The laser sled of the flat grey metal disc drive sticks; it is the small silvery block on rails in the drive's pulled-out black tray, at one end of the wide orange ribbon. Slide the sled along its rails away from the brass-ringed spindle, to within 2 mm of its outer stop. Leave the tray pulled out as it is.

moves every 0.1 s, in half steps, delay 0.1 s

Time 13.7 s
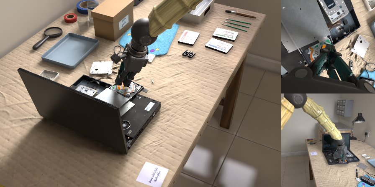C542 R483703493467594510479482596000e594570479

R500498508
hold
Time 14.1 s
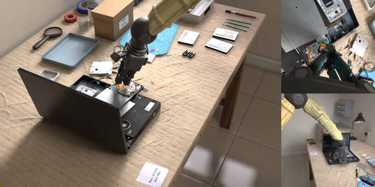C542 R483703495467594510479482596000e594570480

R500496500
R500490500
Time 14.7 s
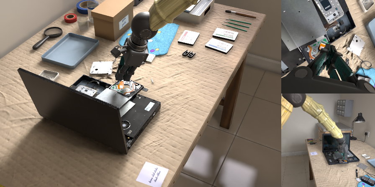C542 R484696495467594510479482596022e599567480

R523428493500500500540
R526428491500500500540
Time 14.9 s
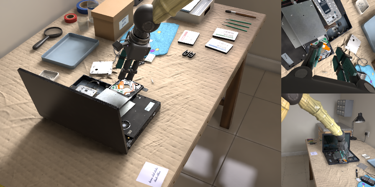C542 R487688494466594510479482596054e604563480

R525438493500500500540
R520452496500500500534
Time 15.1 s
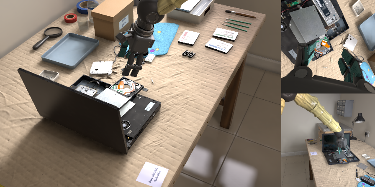C542 R489681493466594510479482596094e610560480

R514468496
R508482496
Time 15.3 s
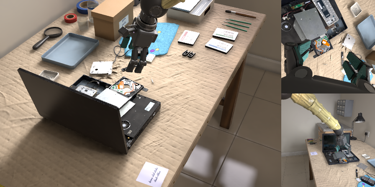C542 R491677493466594510479482596112e613558480

R503492497
hold
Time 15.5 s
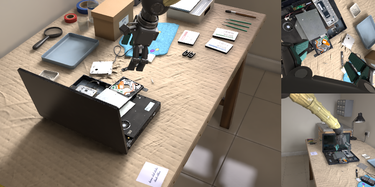C542 R491676492466594510479482596112e613558480

R500500500
hold
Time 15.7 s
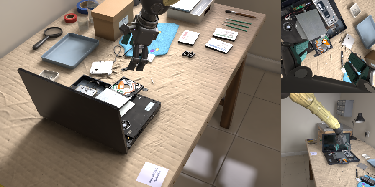C542 R491676492466594510479482596112e613558480

hold
hold
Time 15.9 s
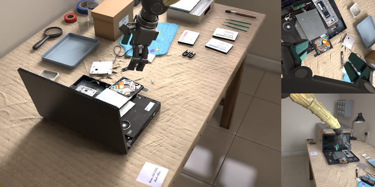C542 R491676492466594510479482596112e613558480

hold
hold
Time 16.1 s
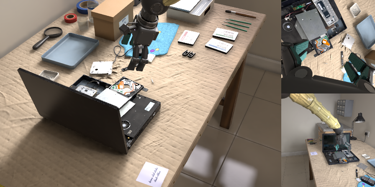C542 R491676492466594510479482596112e613558480

hold
hold
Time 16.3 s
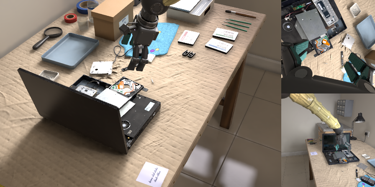C542 R491676492466594510479482596112e613558480

done
